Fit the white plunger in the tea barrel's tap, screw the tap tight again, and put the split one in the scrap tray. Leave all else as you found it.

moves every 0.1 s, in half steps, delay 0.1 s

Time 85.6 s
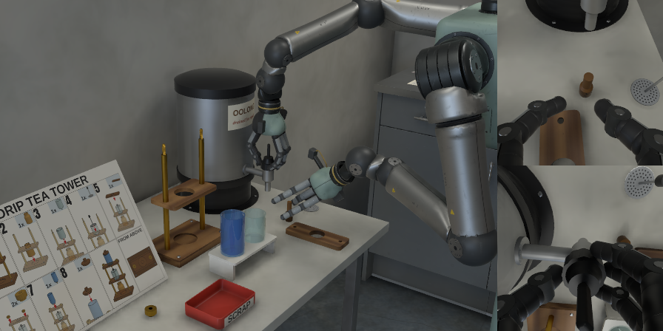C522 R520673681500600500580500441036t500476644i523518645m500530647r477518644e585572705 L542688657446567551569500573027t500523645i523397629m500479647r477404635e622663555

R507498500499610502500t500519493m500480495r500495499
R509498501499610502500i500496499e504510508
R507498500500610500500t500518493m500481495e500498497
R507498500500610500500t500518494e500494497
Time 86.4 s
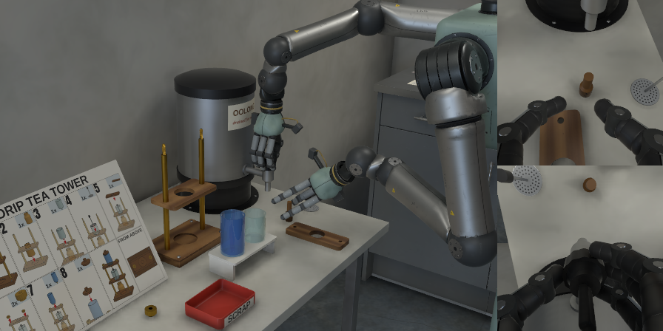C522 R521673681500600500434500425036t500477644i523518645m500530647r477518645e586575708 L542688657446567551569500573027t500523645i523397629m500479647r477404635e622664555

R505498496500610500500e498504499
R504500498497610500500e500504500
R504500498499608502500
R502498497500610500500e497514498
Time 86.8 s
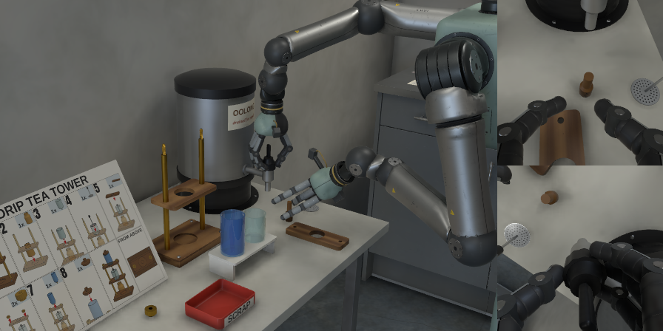C522 R522673680500600500400500499036t500477644i523518645m500530647r477518645e586576708 L542688657446567551569500573027t500523645i523397629m500479647r477404635e622663555

R501500498498610499500e496506492
R501500498500602500500
R502500501500564500500
hold
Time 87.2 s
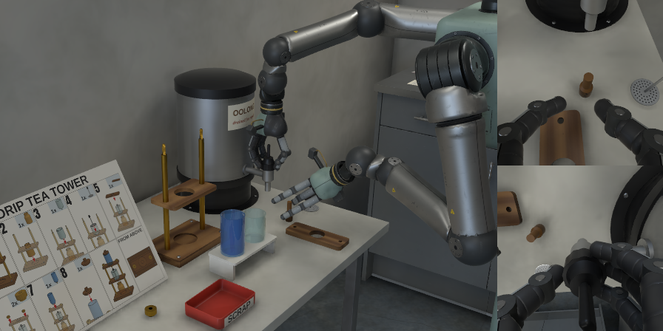C522 R521673680500600501427500568036t500477644i523518645m500530647r477518645e585578707 L542688657446567551569500573027t500523645i523397629m500479647r477404635e622663555

hold
R503498502
Rt500512496i500497499m500486497r500497499
Rt500504499i500499500m500495499r500499500
R500498503t500499500i500501500m500501500r500501500
R499498504
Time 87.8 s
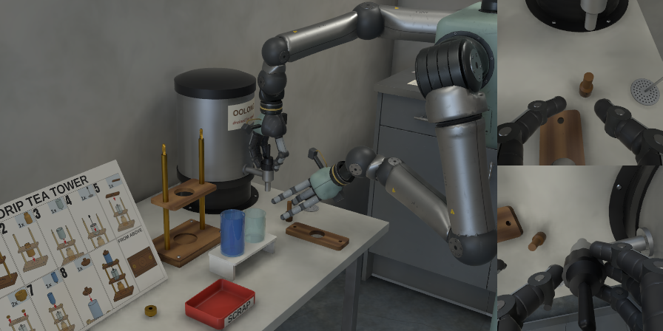C522 R521673680500600500430500571037t500475644i523518645m500530647r477518645e585578707 L542688657446567551569500573027t500523645i523397629m500479647r477404635e622663555

Ri500502500m500501500r500501500
R499496504t500500499m500501500r500502500
R499496504499494502500t500499500i500504500m500503500r500504500
R500498503499458502500t500494500i500510501m500506500r500510501
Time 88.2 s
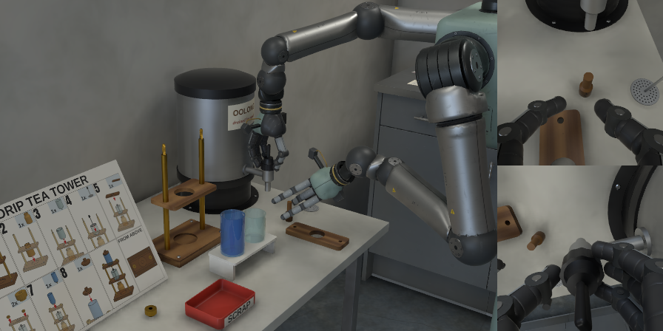C522 R521673680500600500429500570042t500472645i523520645m500532647r477520645e585578707 L542688657446567551569500573027t500523645i523397629m500479647r477404635e622663555

R502498501502418501500t500493500i500511501r500511501
R501496498502400501500t500493500i500509501m500502500r500509501e497472490
R502496497500398500500t500496501 Le499504502
R503498500500400500500t500499500m500498499
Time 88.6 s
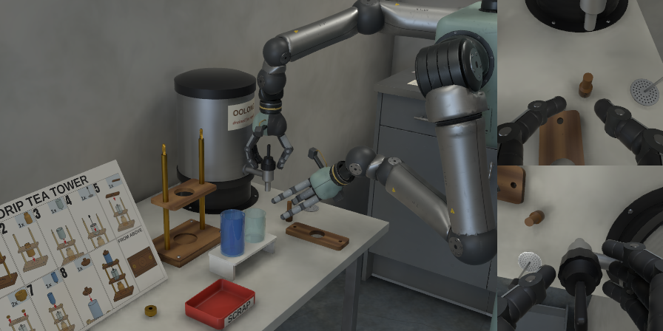C522 R520672681500600500400500510053t500465645i523531646m500536647r477531646e585573706 L542688657446567551569500573027t500523645i523397629m500479647r477404635e622663555

R503500500501398498500i500502500m500497499r500502500
R503496500502398501500t500501500m500497500e498470486
R503496500502398501500
R503498500500398500500
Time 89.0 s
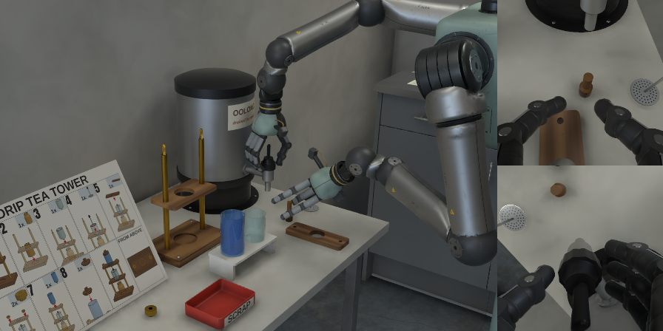C522 R521672681500600500422500437050t500466645i523532646m500533647r477532646e585567704 L542688657446567551569500573027t500523645i523397629m500479647r477404635e622663555

R503500500500400500500
R503498500502400501500e499494494
R503498500503400500500e498508499
R503498500501400498500e498508499
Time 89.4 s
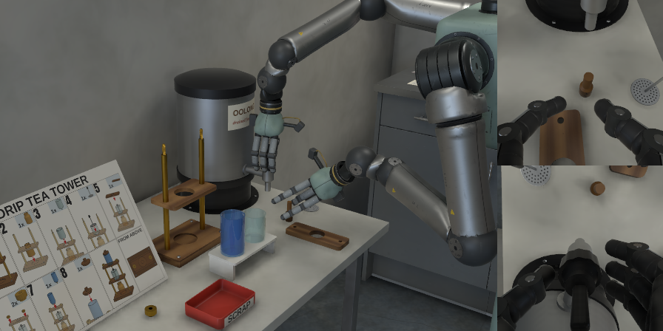C522 R521673680500600500488500401049t500466645i523532646m500533647r477532646e585565703 L542688657446567551569500573027t500523645i523397629m500479647r477404635e622663555

R503498500500400500500e500500500
R503498500500398500500e500500500
R504498501502400501500e498504499
R503500500502400501500e498502496
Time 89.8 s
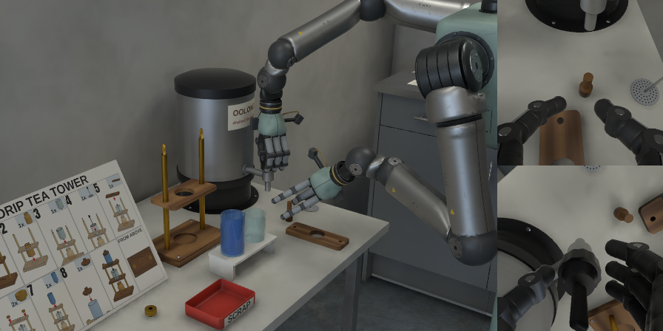C522 R521673680500600500560500420049t500466645i523532646m500533647r477532646e585565703 L542688657446567551569500573027t500523645i523397629m500479647r477404635e622663555

R503498500501400498500e499498494
R503498500501398498500e498504496
R503498500502406501500
R503498500502440501500e500500500
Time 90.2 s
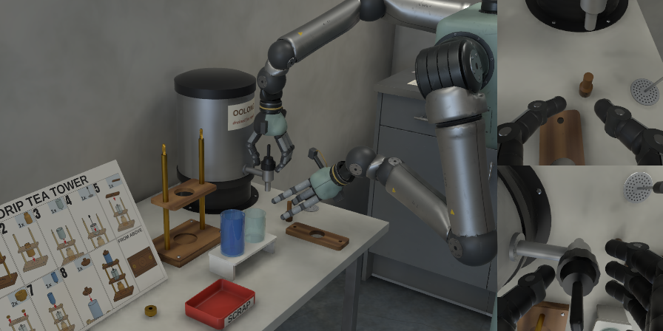C522 R521673680500600500598500482049t500466645i523532646m500533647r477532646e585564703 L542688657446567551569500573027t500523645i523397629m500479647r477404635e622663555

hold
R503498500500498500500
hold
Rt500502500i500499501m500498500r500499501
R500498500t500505500i500495501m500494500r500495501
